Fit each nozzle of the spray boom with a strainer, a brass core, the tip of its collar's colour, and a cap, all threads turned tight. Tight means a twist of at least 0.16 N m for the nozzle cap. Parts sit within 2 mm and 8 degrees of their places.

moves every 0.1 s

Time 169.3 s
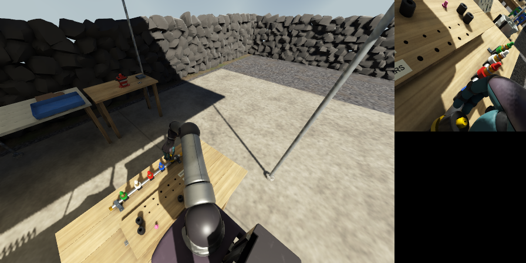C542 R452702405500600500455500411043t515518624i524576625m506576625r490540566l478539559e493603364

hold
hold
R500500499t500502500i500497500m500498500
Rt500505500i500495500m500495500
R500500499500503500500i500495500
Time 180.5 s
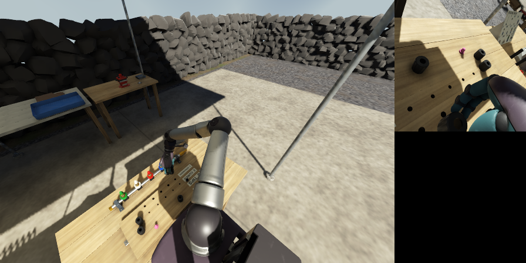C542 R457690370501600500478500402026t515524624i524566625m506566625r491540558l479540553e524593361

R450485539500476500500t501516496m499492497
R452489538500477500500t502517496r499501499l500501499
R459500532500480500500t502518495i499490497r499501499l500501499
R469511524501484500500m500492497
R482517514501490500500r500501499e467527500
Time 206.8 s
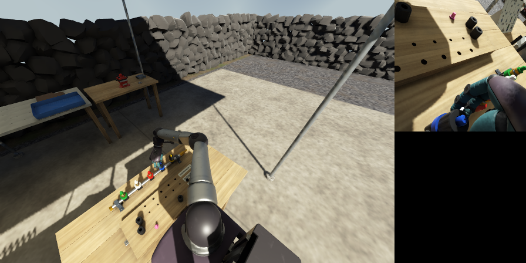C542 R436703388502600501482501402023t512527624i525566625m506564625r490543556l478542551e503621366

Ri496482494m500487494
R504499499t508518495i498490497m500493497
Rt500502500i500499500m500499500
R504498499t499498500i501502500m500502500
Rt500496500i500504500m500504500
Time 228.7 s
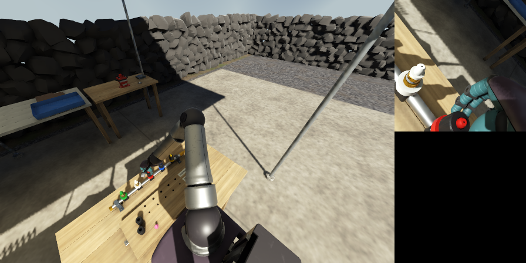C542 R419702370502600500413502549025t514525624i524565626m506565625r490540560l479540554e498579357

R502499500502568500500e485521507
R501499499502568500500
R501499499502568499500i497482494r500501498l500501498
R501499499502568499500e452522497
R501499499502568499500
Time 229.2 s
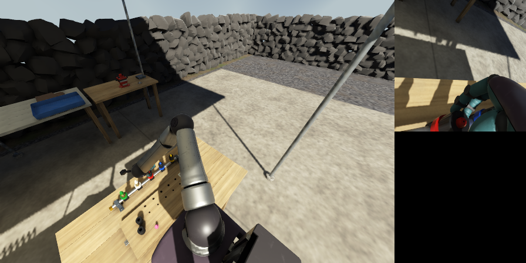C542 R420702371501600500494500600024t514526624i525565626m506566625r490542557l478542551e487587359

R501499499502569499500
R500499499502569499500r500501499e460533495
R500500499502568499500
R500500499501568499500
R501499499501568500500
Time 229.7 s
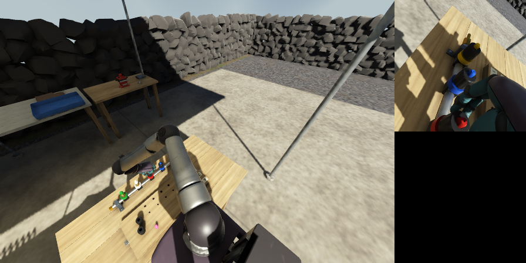C542 R420702371502600500582498558024t514526624i525565626m506566625r490543556l478542551e472600357

R501499499501568500500
R501499499501568500500
R501500499501568500500
R501500499501568500500t506530489i496481493
R501499499501568500500
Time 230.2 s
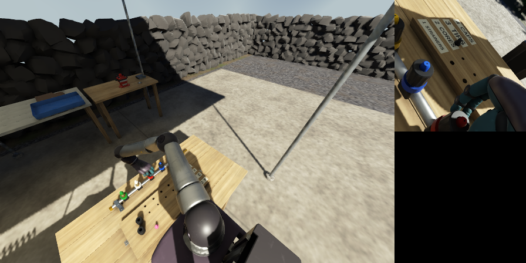C542 R420702370502600501592499462024t515526624i524566626m506566625r490543556l478542551e468612357

R501499500501568500500
R501499500501568500500
R501499500501569501500
R501499500501569501500e554507518
R501499500501567501500
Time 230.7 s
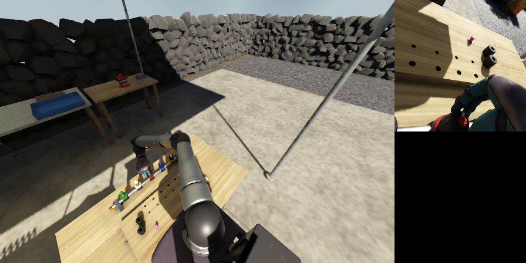C542 R420702370502600501517501401024t516526624i524566626m506565625r490543556l478542551e482618363

R501499500501557500500
R501499500500545500500
R501499500500527501500
R501499499501513501500
hold
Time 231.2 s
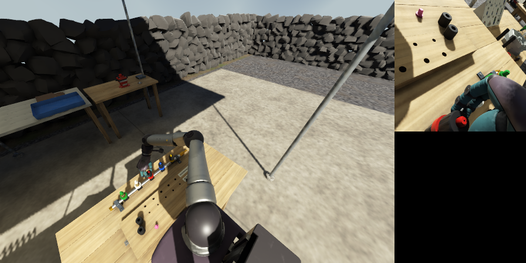C542 R419703370502600500467501406024t516526624i524566626m506565625r490543556l478542551e499617366

hold
R501499499500500500500
Rt503531489i497480493m500488496
hold
R501499500500498500500t502516496i498490497m500494498
R501498500500494500500t501500500i499500500m500500499
R501498500500484500500t500498500i500502500m500502500
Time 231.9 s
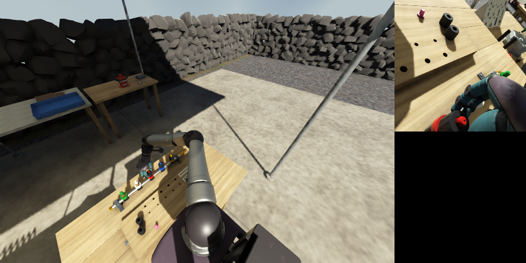C542 R420702370502600500471501404027t516525624i523567626m506567625r490543556l478542551e498617366

R501498499500470500500t500496500i500504500m500504500
R501499499500455500500t500491499i500510499m500509499r500499502l500499501
R501499499499444500500t499493500m500510500r500497503l501497503
R500500498499437499500t500496500i500505499m500506500r500498506l501498505
R500499498499434499500m500501500r500499504
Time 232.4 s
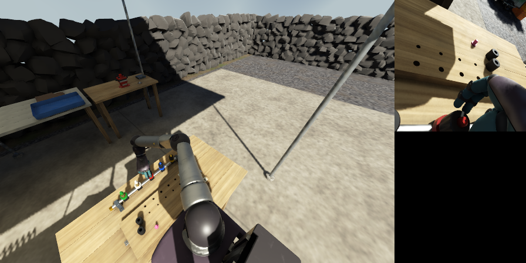C542 R420702370501600501541500409045t515517624i524577625m506577625r490540560l479539555e482619362

R500499498499433499500t500501500r500500503l500500502
R500499499499433499500i500499500r500500502l500501503
R500499499499432499500r500500502
R501499499499432499500r500500502
R501499499499432499500r500500502l500500502
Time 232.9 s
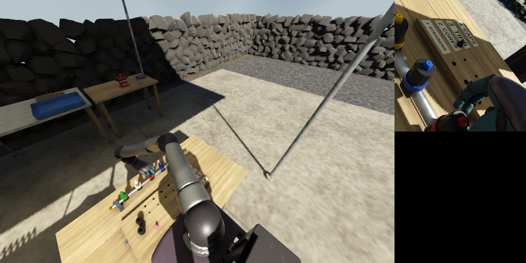C542 R420702370501600500599499484043t515518624i524576625m506576625r490540564l478540558e469613357

R501499499499433499500r500500502
R501499499499433499500r500500502
R501499500499433499500l501499501
R501499499499433500500
R501499499499433500500e525471504
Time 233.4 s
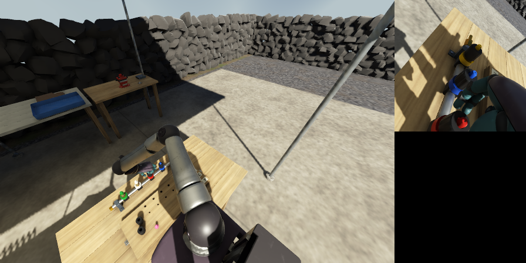C542 R420702371502600500567498574043t515518624i524576625m506576625r490540566l479539560e472600357

R502499499499434500500
R501499499499434500500
R501499499499433500500
R501499498499433500500e543477504
R502499498499433500500
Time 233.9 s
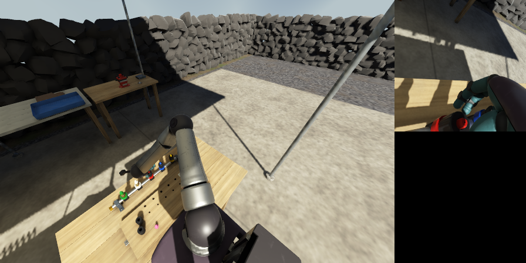C542 R419702371502600500475500597043t515518624i524576625m506576625r490540566l479539560e486587359

R502499499499433500500e545483502
R501499500499433500500
R501499500499433500500
R501499501498434501500
R501498501498434501500
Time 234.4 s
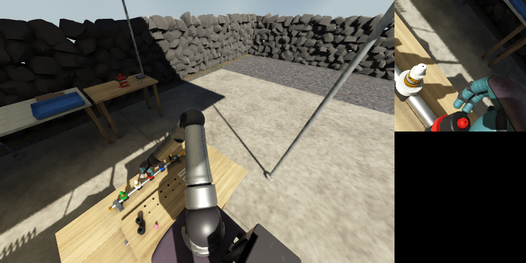C542 R419702370502600501405502532043t515518624i524576625m506576625r490540566l479539560e498580358

R501498501498434500500e484498497
R502498501498433500500
R501499501498433500500e474519504
R502499502498433500500
R501499501498434500500
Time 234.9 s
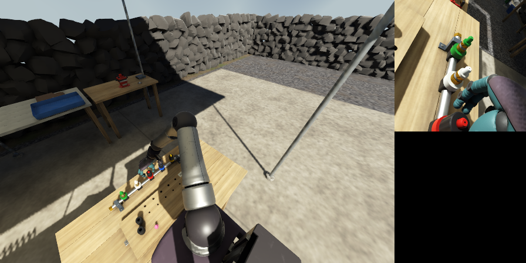C542 R420702370502600501422502438043t515518624i524576625m506576625r490540566l479539560e490583358

R500499501499434499500
R500499501499440499500
R499499501499450499500
R499499501499465499500
R499499500499481500500
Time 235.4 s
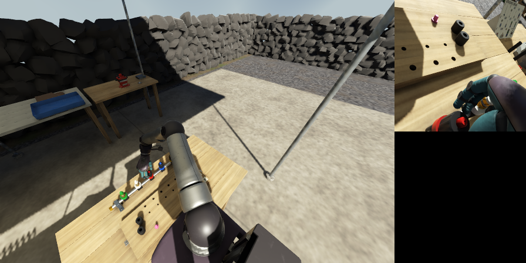C542 R420702370502600501485501401043t515518624i524576625m506576625r490540566l479539560e477595358

hold
R500499499500498500500
hold
hold
R500500500t500505500i500496500m500496500
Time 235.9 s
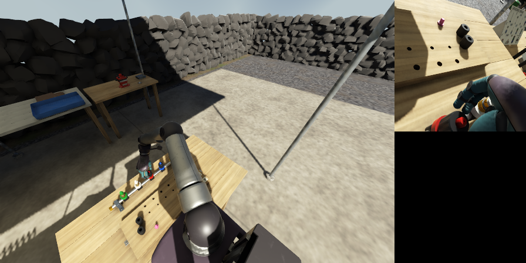C542 R420702370502600501489501401043t515518624i524575625m506576625r490540566l479539560e475596357

R501500500500501500500
R501500500500504500500i500496500m500496500
R501500499500508500500t500504500i500496500m500496500
R501500499500518500500i500496500m500496500
R501500499501529501500t499503500i500496500m500496500
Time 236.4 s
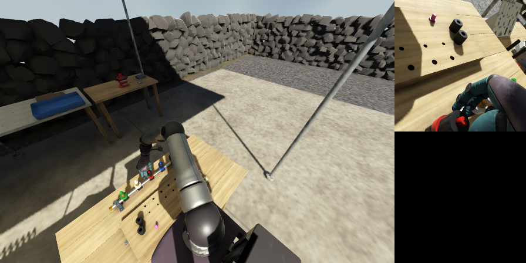C542 R420702370502600500476501403030t515523624i524569625m506569625r490540566l479539560e476596358

R501499500501544501500t500499500i500496500m500496500e528476502
R501499499501556501500i500501500m500496500
R501499500501564500500t501499500m500496500
R501499500501567500500t501513498i499496499m500497499r500500499l500500499
R501499500502568501500t502524494i499489497m500491496r500500497l500500497
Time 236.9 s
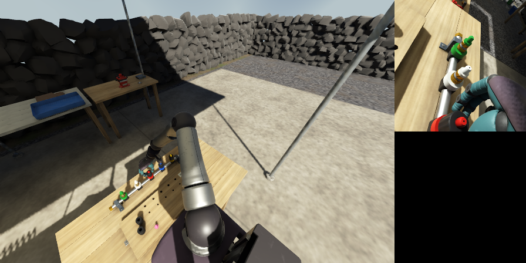C542 R419702370502600500412502453028t514524624i523567625m506566625r490540565l479539560e489584358

R502499499502569501500t504532489i498484496m500487494
R502499499502569501500r500500497l501500497
R501499499501568500500t505531489i498485496m499486494r500500497l501501497
R501499498501568500500e514513508
R501499498502568500500r500500497l500500498
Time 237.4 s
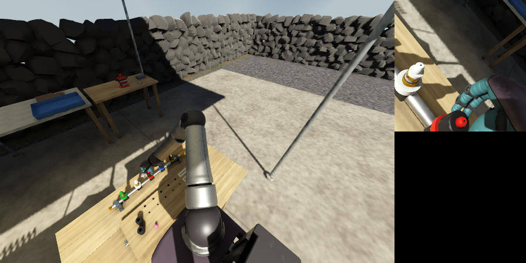C542 R419703371502600500413502550025t514525624i524566625m506565625r491540561l479540555e499581358

R501499498502569500500r500500497l500500498
R501499498502568500500e469522504
R500499498502568500500i498485495r499501498l500501498
R500499498502568500500
R500499498502569499500e453527496
